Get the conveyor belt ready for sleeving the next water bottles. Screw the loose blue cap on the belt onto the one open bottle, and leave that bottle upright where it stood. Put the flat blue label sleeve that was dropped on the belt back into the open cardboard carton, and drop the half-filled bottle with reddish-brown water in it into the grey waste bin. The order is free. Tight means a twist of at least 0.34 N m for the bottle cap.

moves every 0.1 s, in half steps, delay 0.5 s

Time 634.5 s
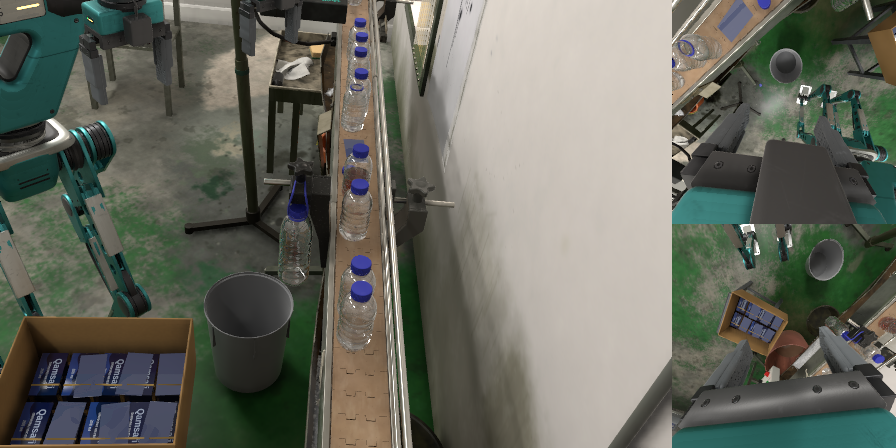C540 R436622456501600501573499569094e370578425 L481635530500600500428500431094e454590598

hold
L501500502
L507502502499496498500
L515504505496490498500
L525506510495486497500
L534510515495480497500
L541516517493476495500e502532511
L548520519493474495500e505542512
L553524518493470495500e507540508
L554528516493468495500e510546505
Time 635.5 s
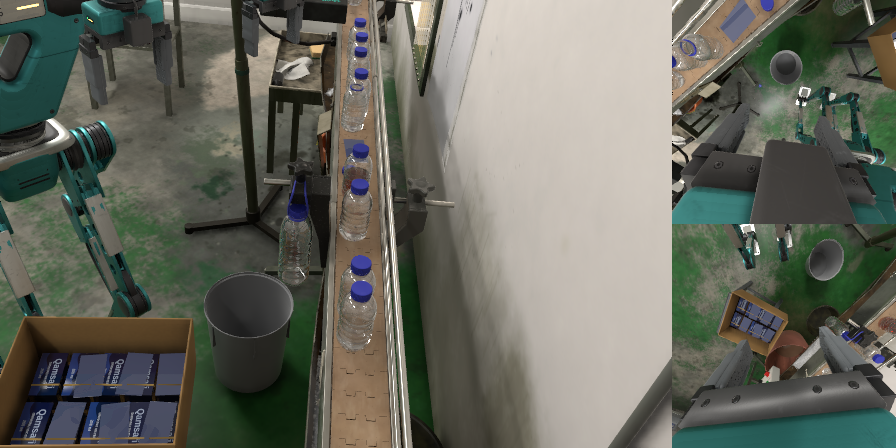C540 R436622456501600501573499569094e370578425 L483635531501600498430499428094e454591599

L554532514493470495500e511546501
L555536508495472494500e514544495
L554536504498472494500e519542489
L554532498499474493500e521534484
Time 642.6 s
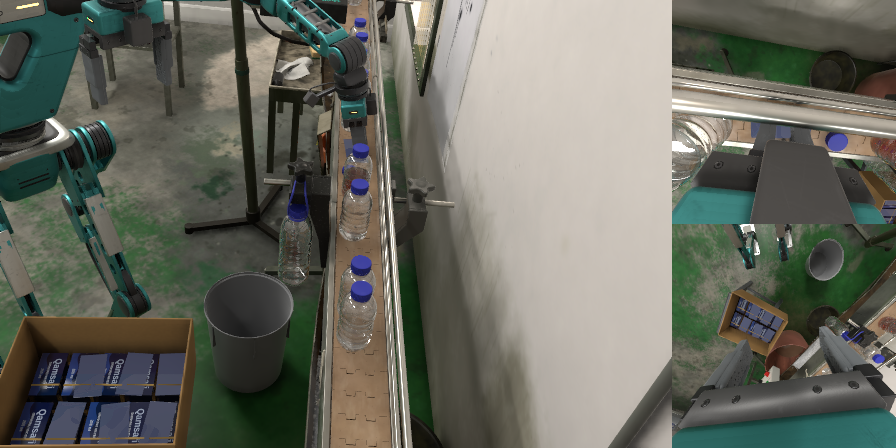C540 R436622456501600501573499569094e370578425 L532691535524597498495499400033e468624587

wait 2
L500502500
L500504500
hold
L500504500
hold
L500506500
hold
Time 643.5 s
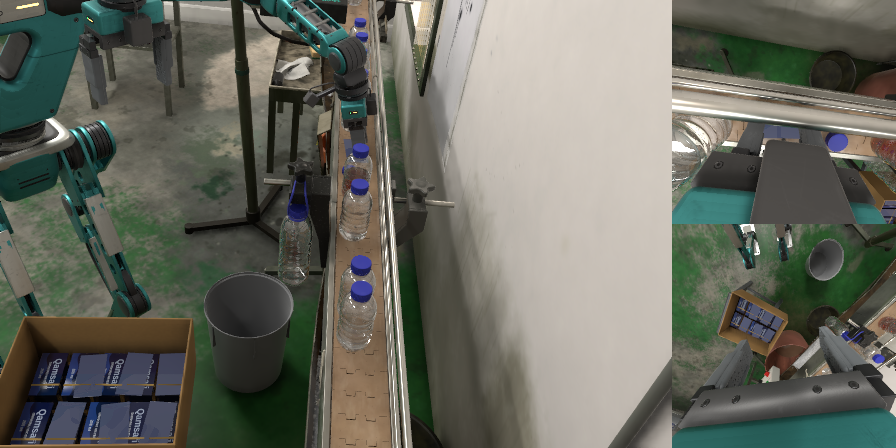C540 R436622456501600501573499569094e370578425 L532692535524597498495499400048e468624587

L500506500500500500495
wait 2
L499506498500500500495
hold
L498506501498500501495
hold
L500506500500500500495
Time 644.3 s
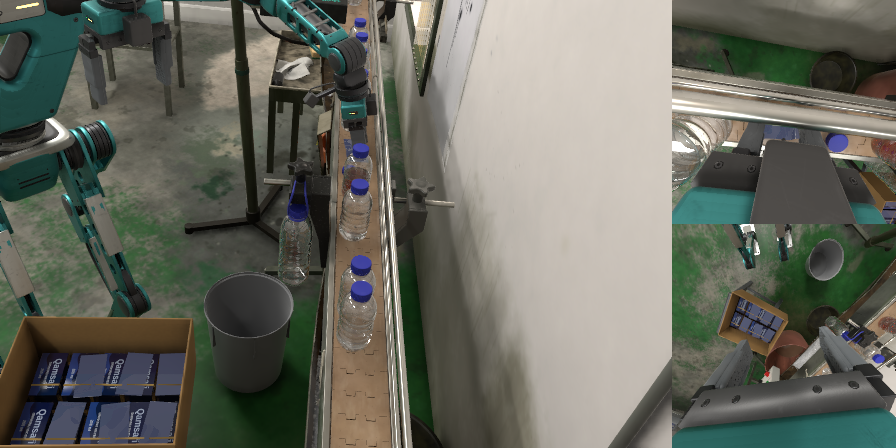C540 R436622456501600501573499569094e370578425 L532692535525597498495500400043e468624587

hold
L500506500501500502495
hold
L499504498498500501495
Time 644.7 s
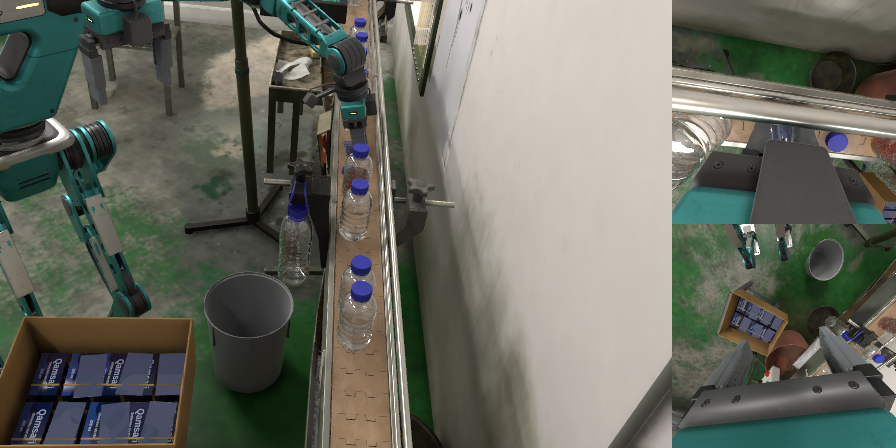C540 R436622456501600501573499569094e370578425 L532692535524597498495499400033e468624587

hold
L500506500500500500495
hold
L500504500500500500496
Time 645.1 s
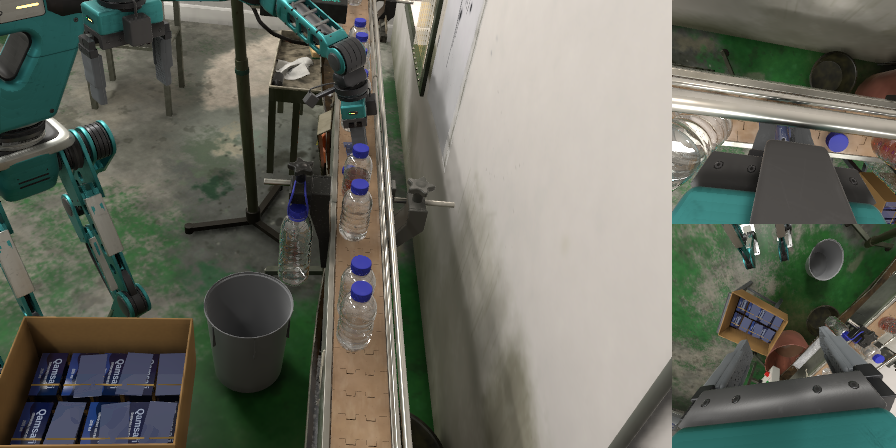C540 R436622456501600501573499569094e370578425 L532692535524597499495500400024e468624587

hold
L500506500500500500497
hold
L498506501500500500497
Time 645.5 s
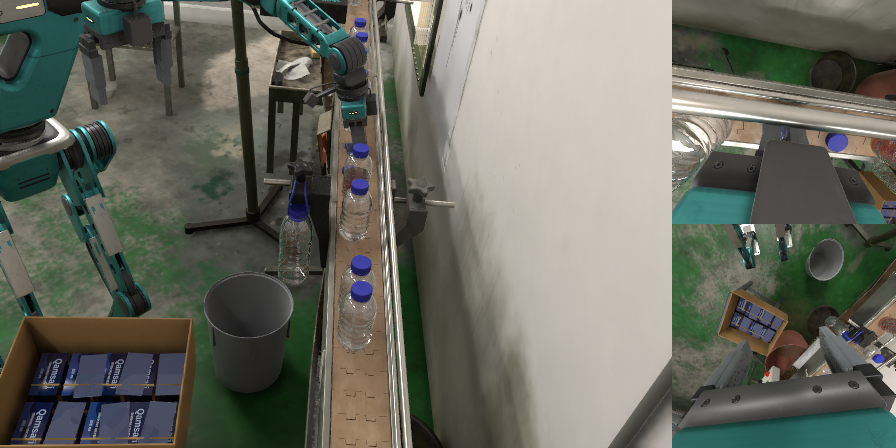C540 R436622456501600501573499569094e370578425 L532692535524597498495499400014e468624587

hold
hold
hold
L500504500
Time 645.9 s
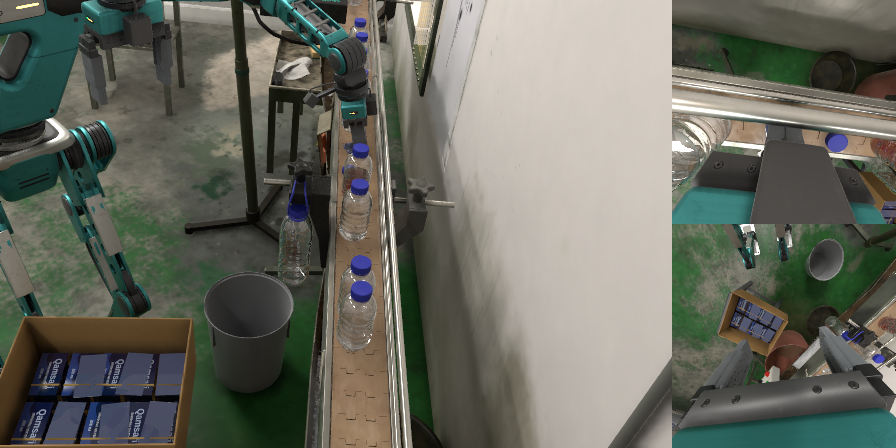C540 R436622456501600501573499569094e370578425 L532692535524597498495499400004e468624587

L500504500501500502505
hold
hold
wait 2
L493478501
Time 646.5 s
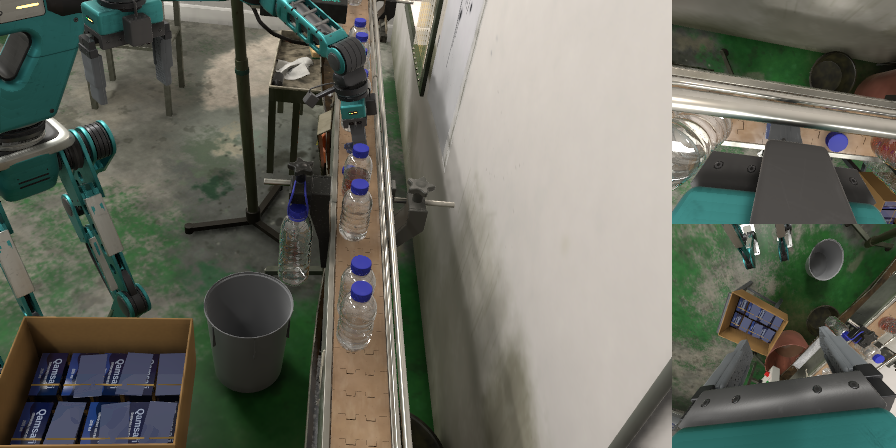C540 R436622456501600501573499569094e370578425 L532692535524597498495499400002e468624587

L482454500
L469444501499502498500
L453448501497506500500
L432460501497510503500
L411472495496514501500
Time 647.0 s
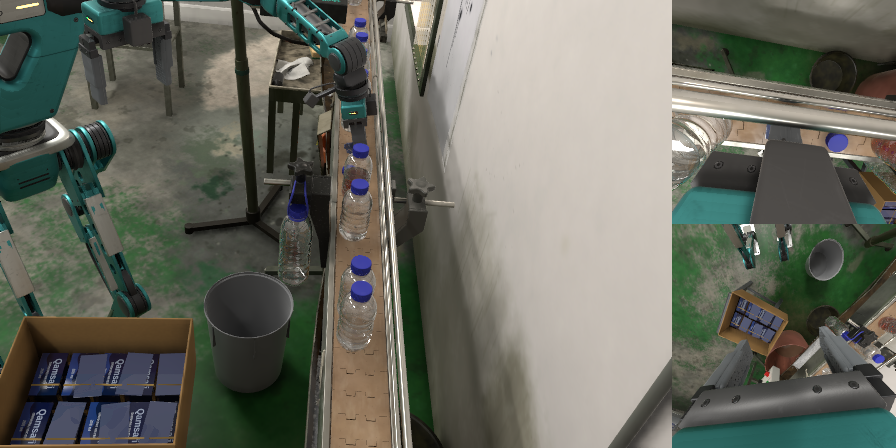C540 R436622456500600501573499569094e370578425 L531690535524597499495500400002e467623588

L403484481494518502500
L405494464494518502500
L413504443494518502500
L423512430494518502500
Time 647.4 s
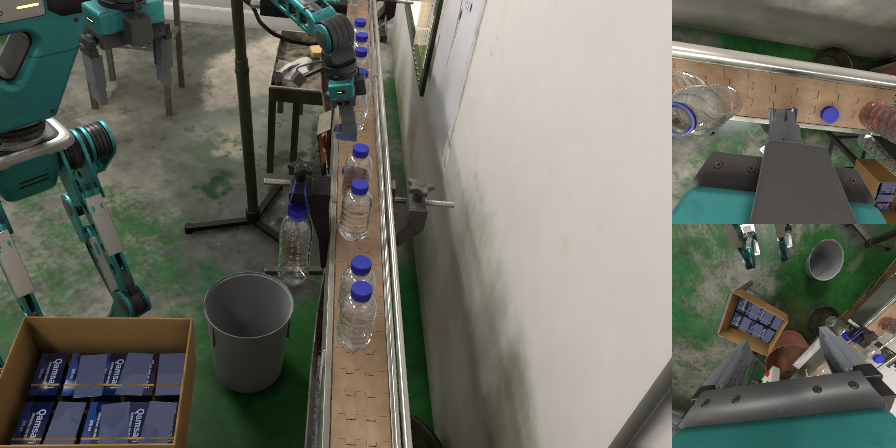C540 R436622456500600501573499569094e370578425 L521679535524597496491498400002e463617595

L432516419494518502500
L439518412494518502500
L442520410494518502500
L445522410493518501500
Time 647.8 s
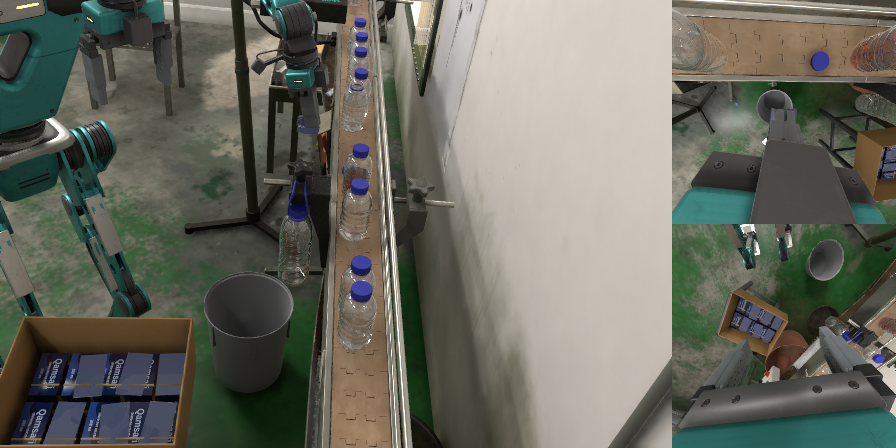C540 R436622456500600501573499569094e370578425 L500677528523597489477494403002e458613600

L447522409494518500500e536546434
L445520410496516501500e533546426
L445518410494516502500e528544422
L445520410493516501500e521544421
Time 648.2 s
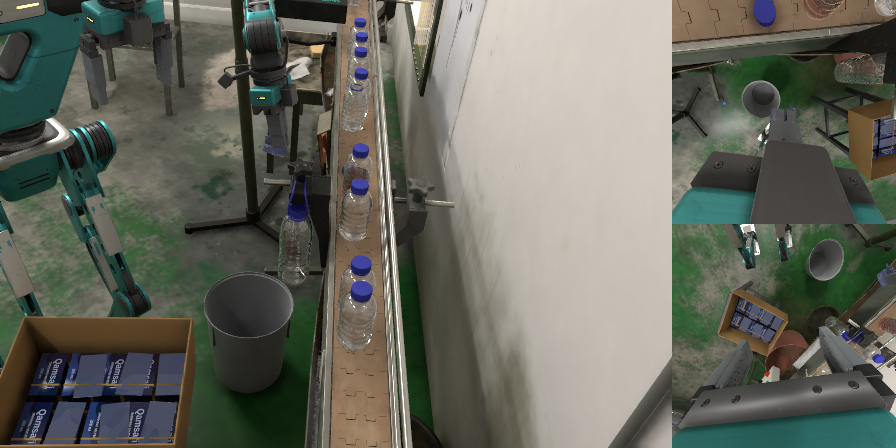C540 R436622456501600501573499569094e370578425 L486681509519596482464490407002e465621591

L445520410494518500500
L446522411494518500500
L445522410493516501500
L445520410494516502500
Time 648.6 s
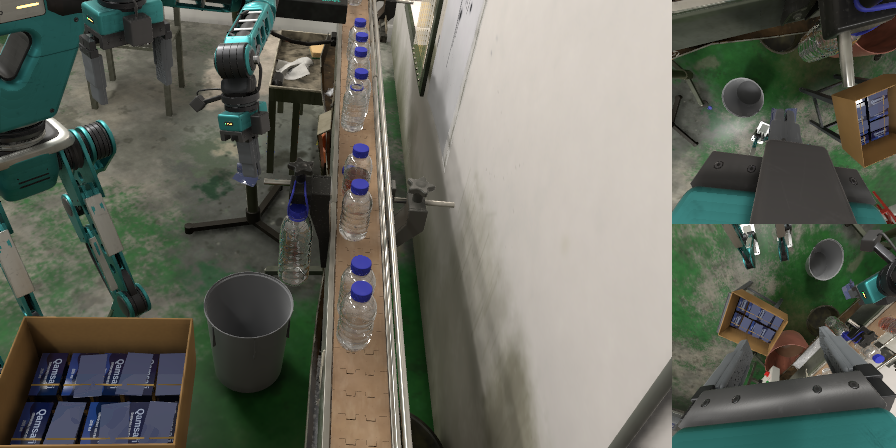C540 R436622456501600501573499569094e370578425 L473685489516596476453486413002e472631575

L446518411496516501500
L446520411494518500500e489524414
L445520410493518501500e483520417
L445520410493516501500e476520418
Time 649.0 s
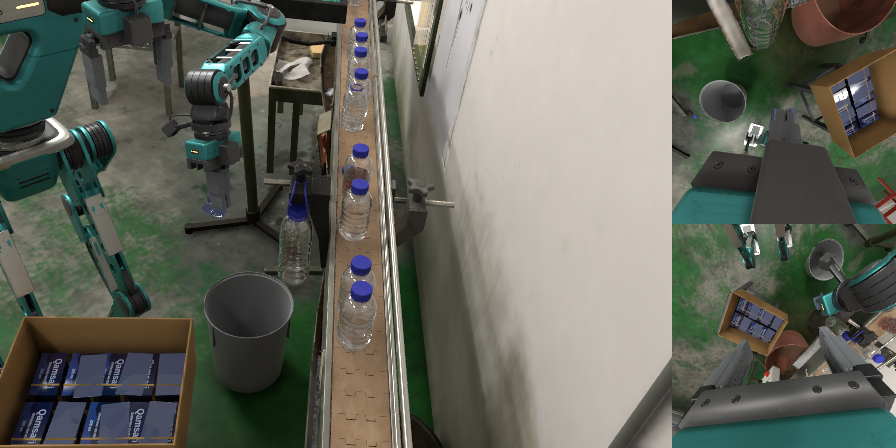C540 R436622456501600501573499569094e370578425 L461690468512595470442482421002e474641556

L444518411493516501500e471518419
L444518411493518501500e467516420
L446520411496516501500e461514422
L446520411496516501500e457510423
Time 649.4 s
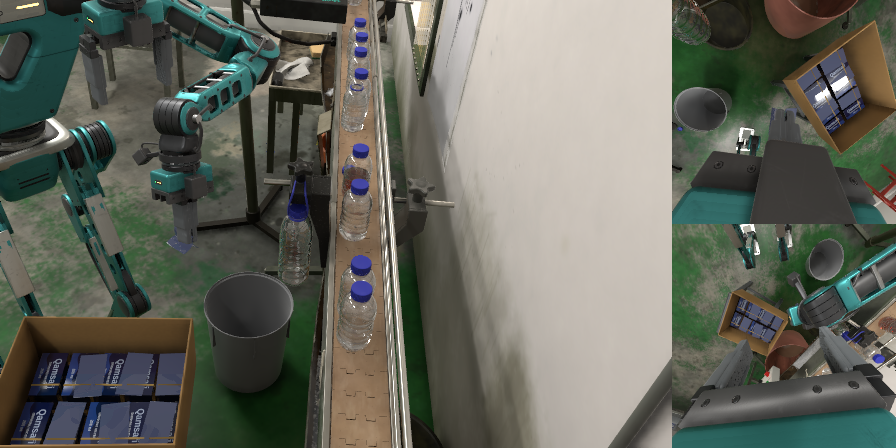C540 R436622456500600501573499569094e370578425 L449695448507593465432479430002e472647536

L446522411493516501500e452508427
L449528414493516501500e446508433
L456540422494514500500e445508440
L465552435496512501500
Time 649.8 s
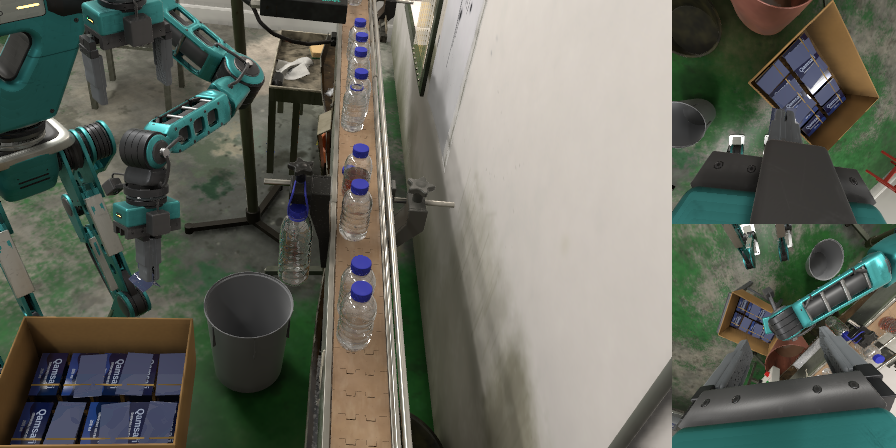C540 R436622456500600501573499569094e370578425 L436699429501592461424476439002e464651518

L479564452496508501500
L489572467
L497576479
L502576485
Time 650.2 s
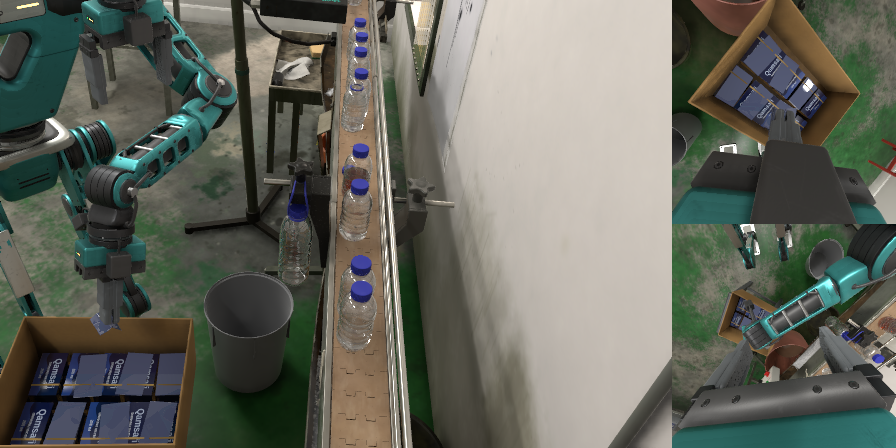C540 R436622456501600501573499569094e370578425 L425706410496591458418473450002e452652502

L505566490
L505550493
L503528497
hold
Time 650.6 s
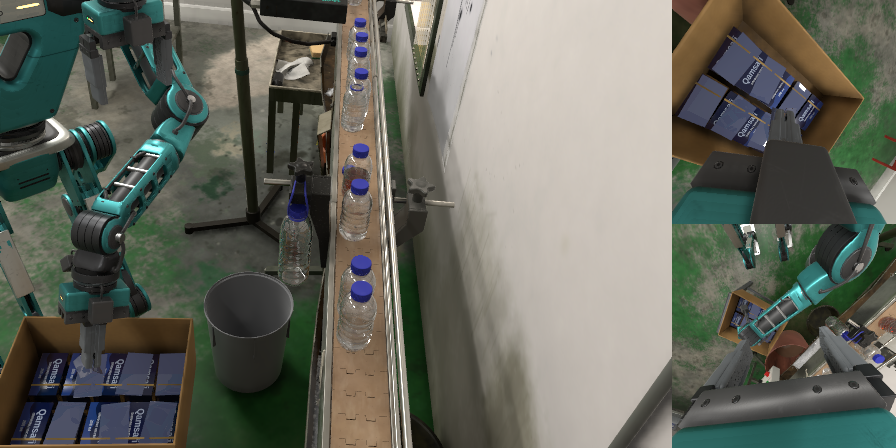C540 R436622456500600501573499569094e370578425 L421721401494590456416472454002e441657496

hold
hold
L502500499500500500540
L502500499500500500540
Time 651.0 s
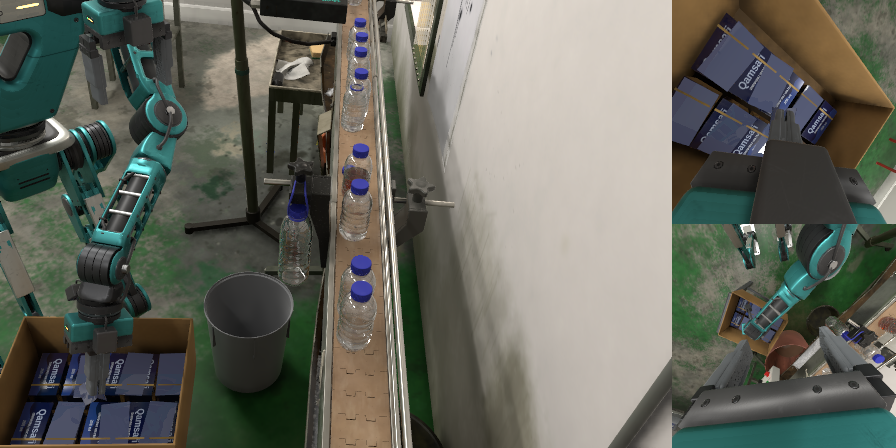C540 R436622456501600501573499569094e370578425 L422732399494590456416472453002e433659493

L500500500500500500540
L500500500500500500533
hold
hold
hold
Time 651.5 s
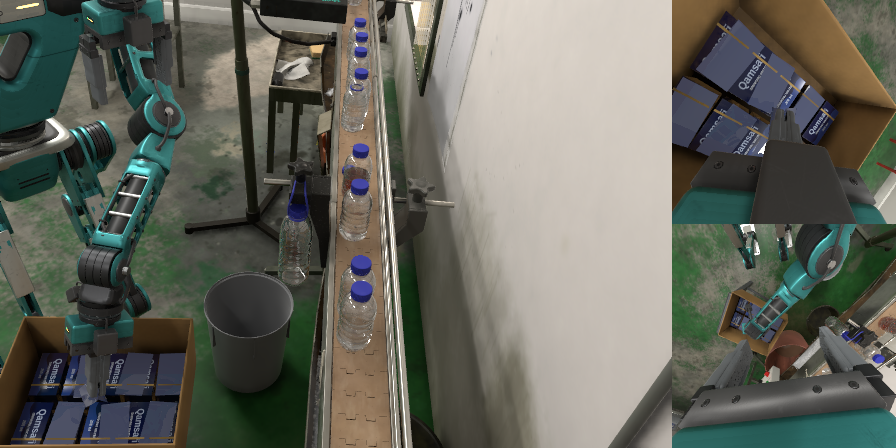C540 R436622456501600501573499569094e370578425 L422732399494590456416472453007e433659493

hold
hold
hold
L500472506503496500500
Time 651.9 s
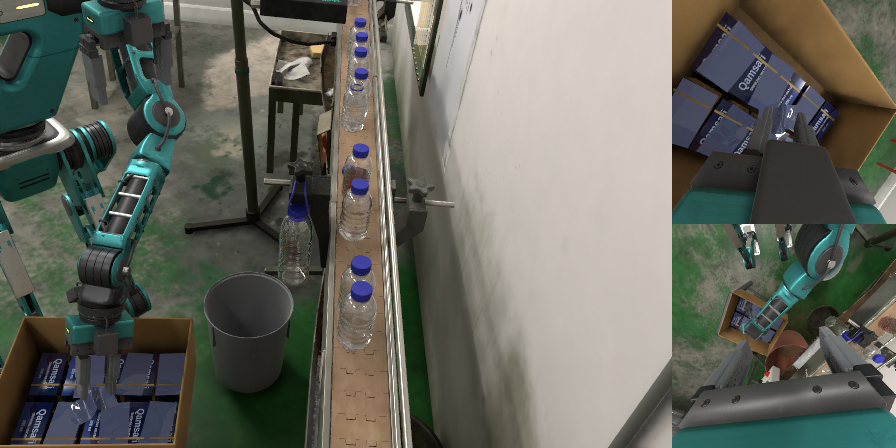C540 R436622456501600501573499569094e370578425 L422732399494590456416472453043e433659493

L499442511503490500500
L500420516504486502500e547476512
L501410523507482502500e549468510
L510408539507480502500
L519418558507478502500
L529440576508478501500
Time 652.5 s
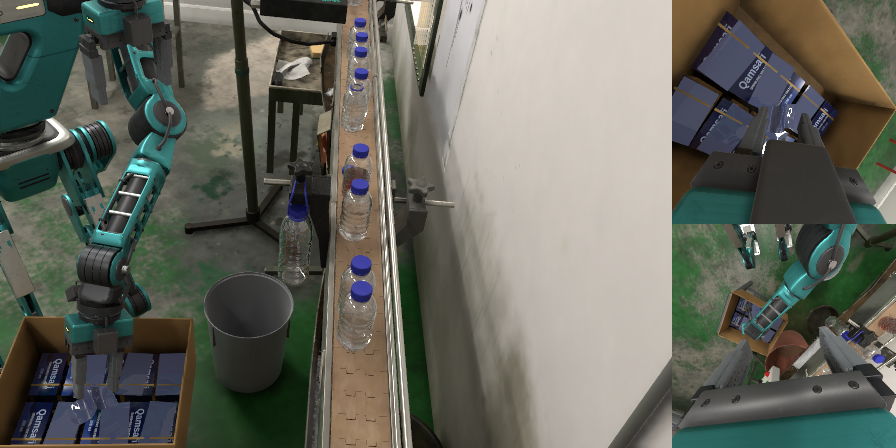C540 R436622456501600501573499569094e370578425 L422727400495590457417472451044e437658495

L536464590510478502500
L542480596508478503500e555500572
L544490599507480502500e552498577
L544496599507482502500
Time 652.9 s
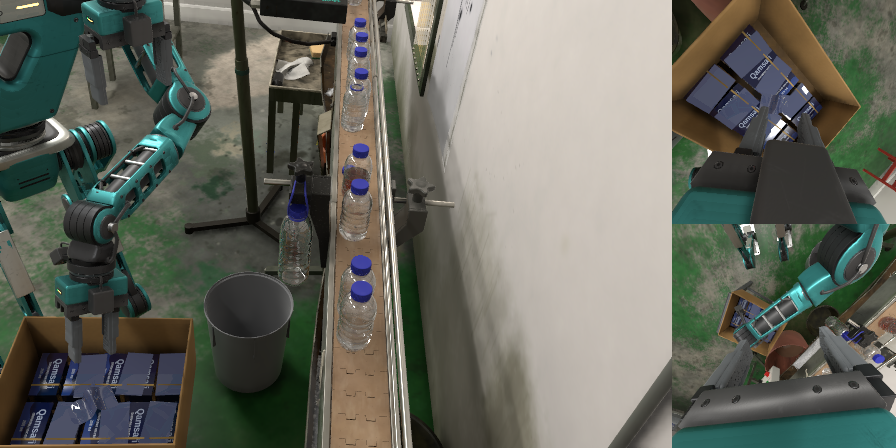C540 R436622456501600501573499569094e370578425 L423708407500592460425474439044e449653500

L544496599507482502500
L547494600508482501500
L549492598510480502500
L553488594508480503500e530478586
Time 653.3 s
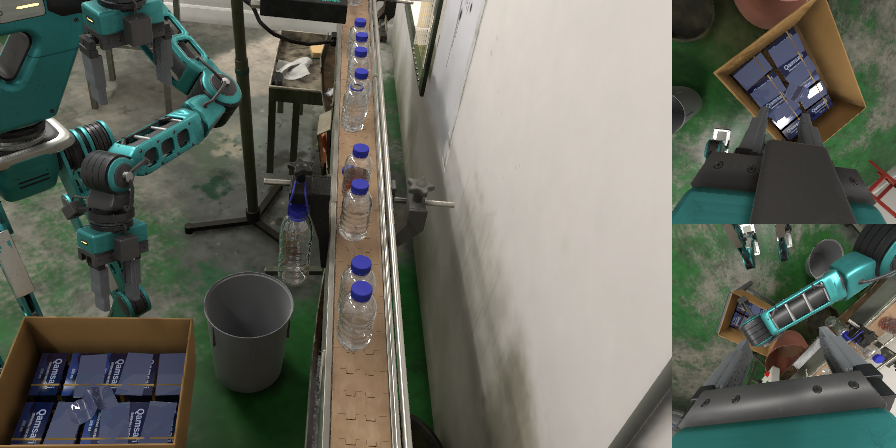C540 R436622456501600501573499569094e370578425 L431700427505594466437476426044e461652515

L558486593507480502500
L564480588507480502500
L565478584508480503500
L568474578507480502500
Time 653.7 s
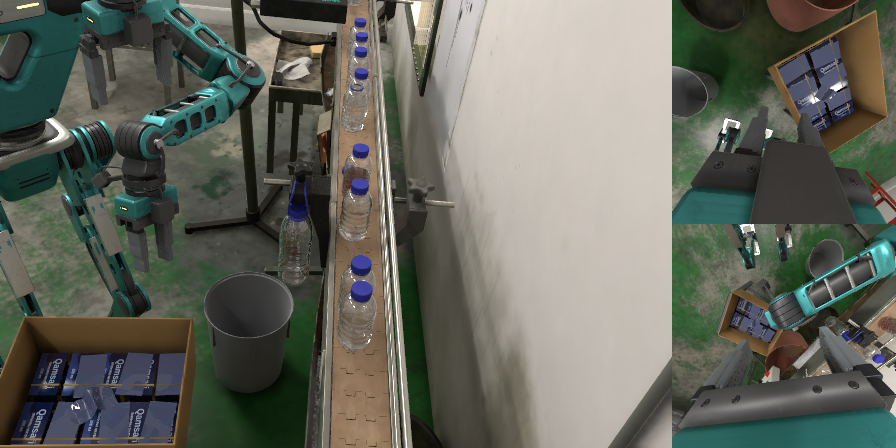C540 R436622456501600501573499569094e370578425 L442698449509595471448480417044e469652533

L571472576508480501500
L573468572508480501500
L576464566507482502500
L580462561507482502500
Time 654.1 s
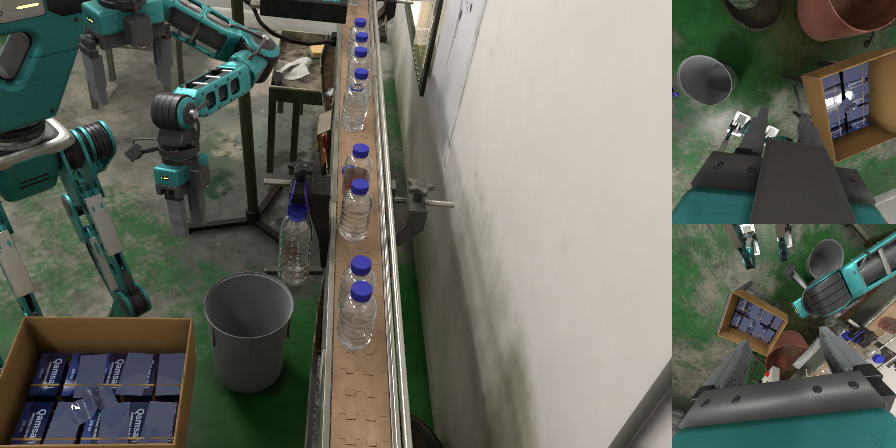C540 R436622456501600501573499569094e370578425 L455694469511597477462483409044e473645553

L581460556507480502500e497458542
L581458554506480500500
L583456552506482500500
L584456551507482502500
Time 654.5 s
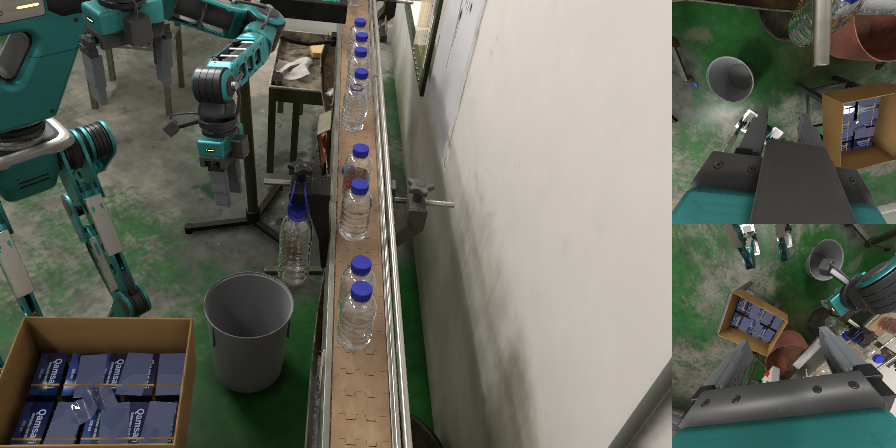C540 R436622456501600501573499569094e370578425 L471688485513598485477488404044e474636568

L584456551508480501500
L583460550507480499500
L585468548506482500500
L582494540506486500500
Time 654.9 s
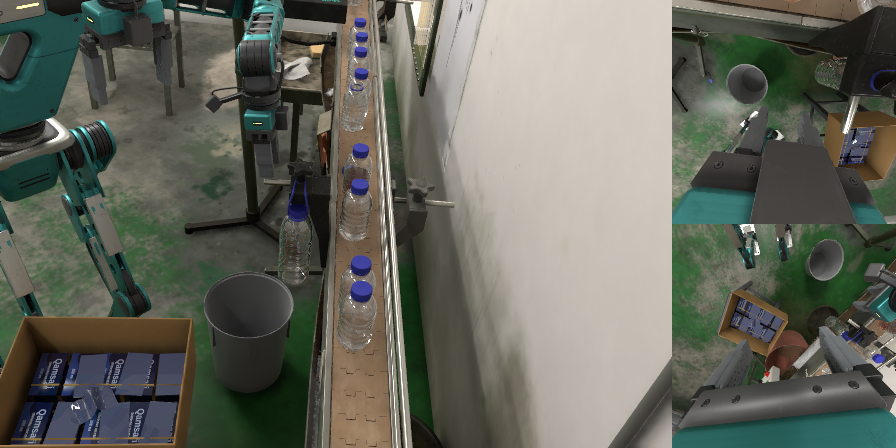C540 R436622456501600501573499569094e370578425 L487680496514599490489492401044e473630575

L576524529504490499500
L557542514
L535542504502498499500
L514526498
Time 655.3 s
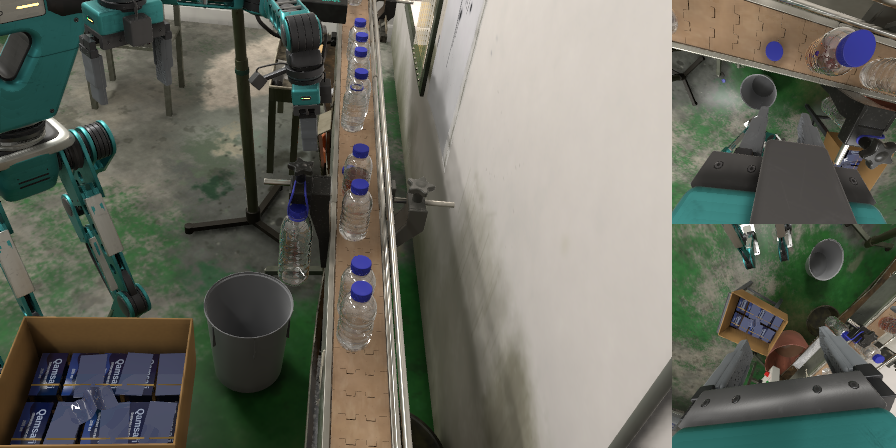C540 R436622456501600501573499569094e370578425 L508669509514599498506497400044e473625577

L504510499
L500502500
hold
hold
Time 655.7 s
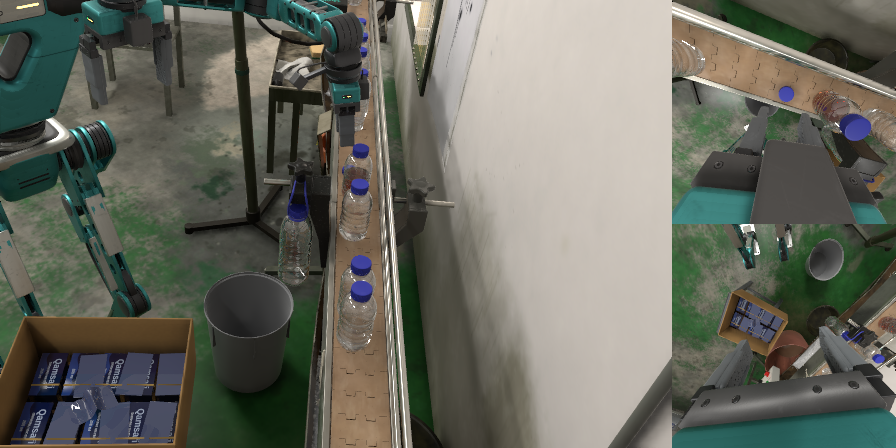C540 R436622456501600501573499569094e370578425 L523674514513599501512500401044e474628573

L502524499
L503546497
L504552499
L506548500
L504542499
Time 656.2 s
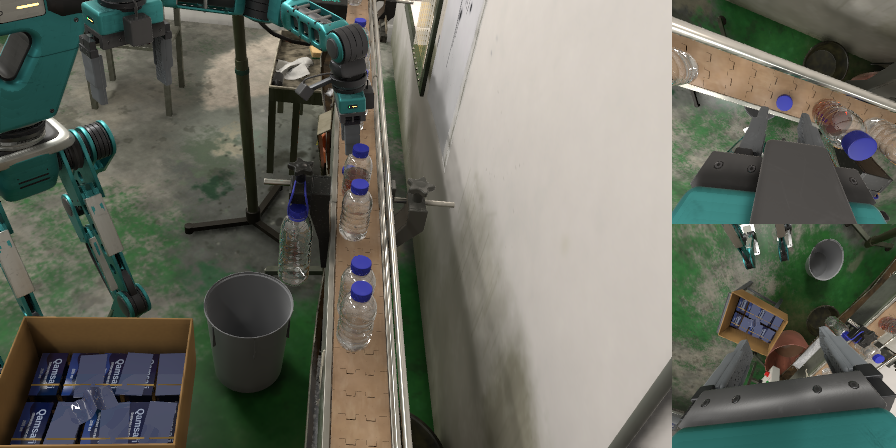C540 R436622456501600501573499569094e370578425 L524676514514599502512500401044e474628573

L504538499e499504498
L503522500
hold
hold
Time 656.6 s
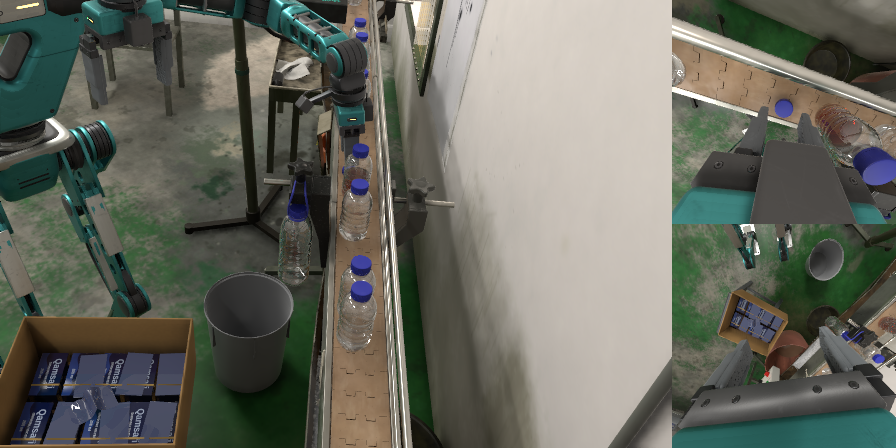C540 R436622456501600501573499569094e370578425 L525686514513599502512500401044e474631572

L500500500500500500460
L500500500500500500460
L500500500500500500460
L500500500500500500462
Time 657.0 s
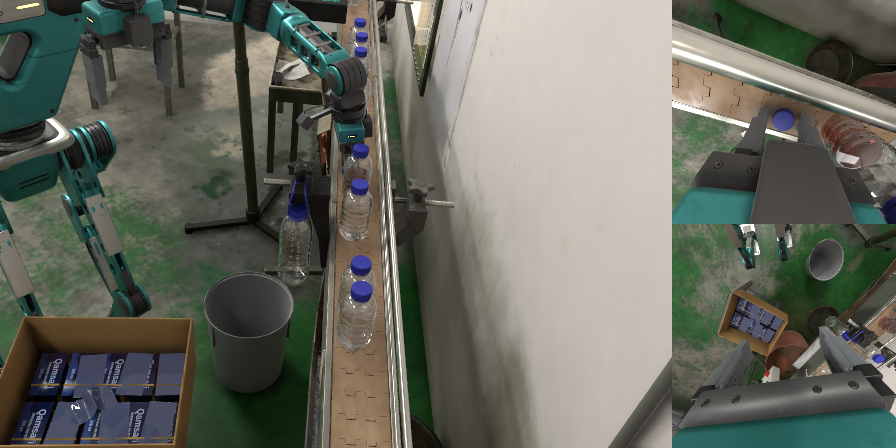C540 R436622456501600501573499569094e370578425 L525692514514599502512500401044e474632571

hold
hold
hold
hold
L493472501
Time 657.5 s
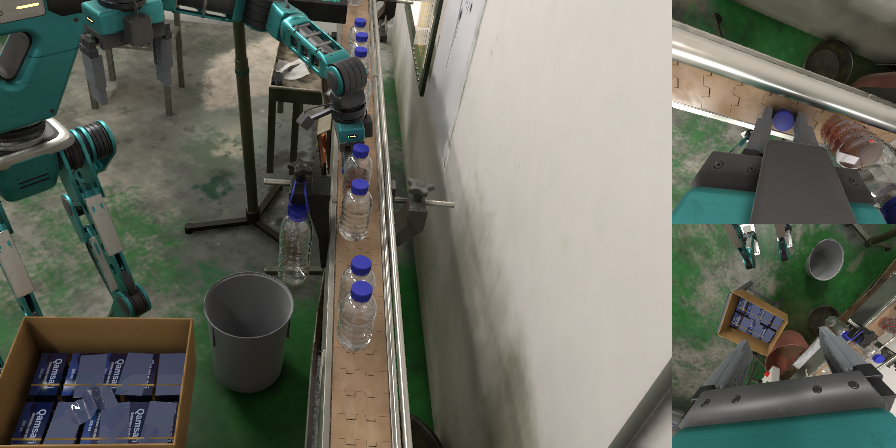C540 R436622456501600501573499569094e370578425 L525692514514599502512500401030e474632571

L483444505500498500500
L473432518500488497500
L465434533503478495500
L460436546506472495500
L457440554506468495500
L458442555505464493500
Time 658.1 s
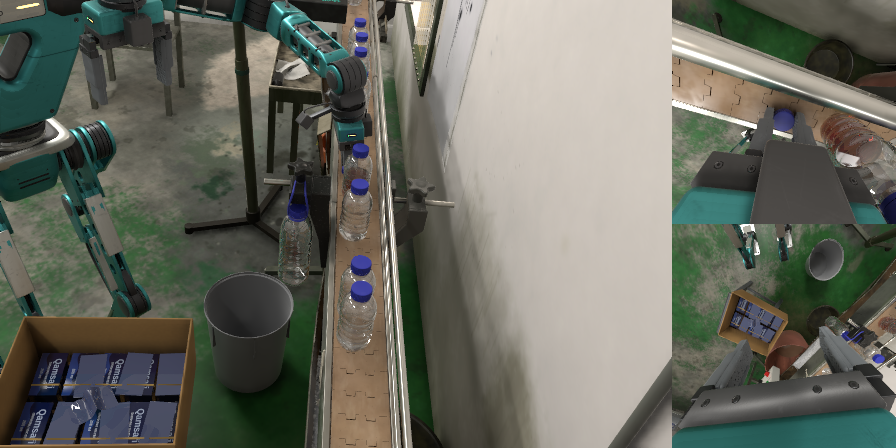C540 R436622456500600501573499569094e370578425 L524688514514599502512500401029e473630573

L462446557505464493500
L476454558506464495500
L490460559508464493500
L509468559506464492500
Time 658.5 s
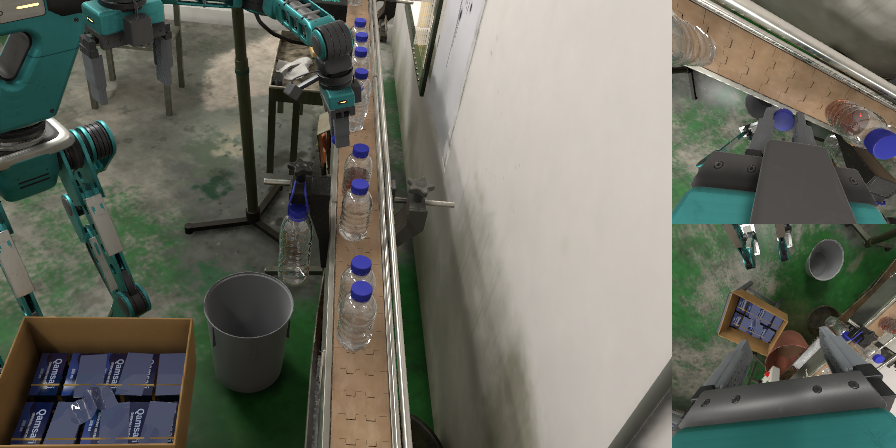C540 R436622456500600501573499569094e370578425 L516673522517598507529502404029e470624584

L524476561506466492500
L542488564506466492500
L557496562505466493500
L560500559505468493500
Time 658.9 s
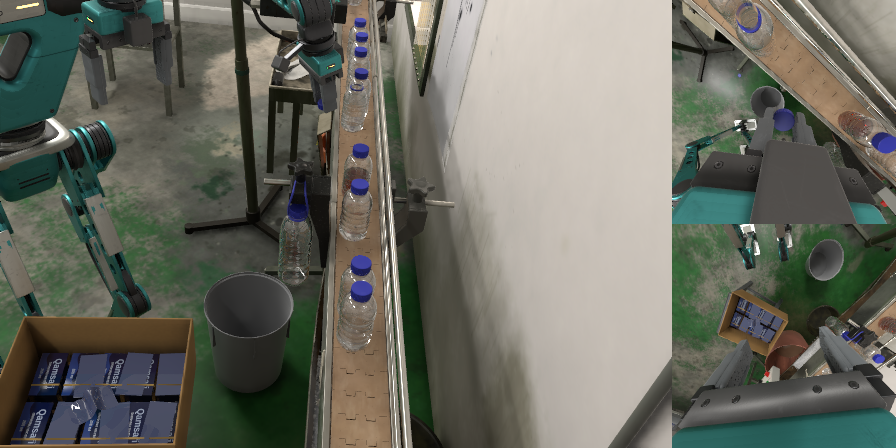C540 R436622456500600501573499569094e370578425 L510662535520597516554503416029e465618592

L553502552505472493500
L537514534503480495500
L521524518502490496500
L509518508503496497500
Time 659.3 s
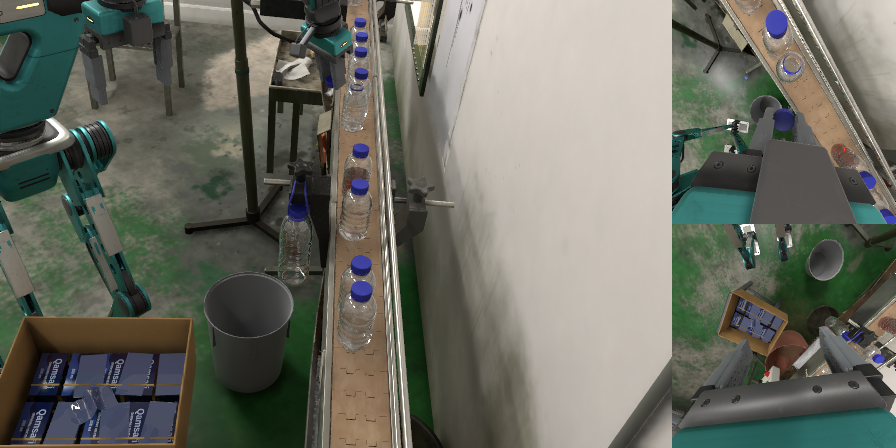C540 R436622456501600501573499569094e370578425 L517657548520595525575502434029e464617594

hold
hold
hold
L500500500
